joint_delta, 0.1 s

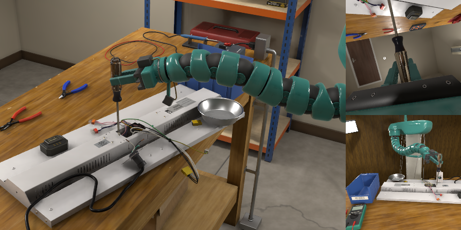R joints -46 25 -10 9 -11 -13 6, 571 599 229, 48 82 -31, -86 51 1, 25. Torso joints 703. Camera -632 849 808, 82 -28 -49, -31 -95 3

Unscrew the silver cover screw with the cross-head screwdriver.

R567506468487563509425475
